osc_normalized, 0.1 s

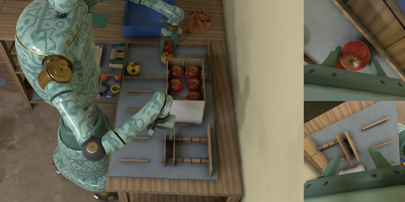R 453 -320 206, -1 0 -100, -99 16 1, 78. L 469 365 45, -18 -22 -96, 83 48 -27, 69. Base. Camera 483 -1120 1454, -5 61 -79, 100 5 -2

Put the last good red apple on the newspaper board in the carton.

[0.000, 0.000, 0.000, 0.000, 0.000, 0.000, -0.42, 0.001, 0.001, 0.024, 0.000, 0.000, 0.000, -0.22, 0.000, 0.000, 0.000]
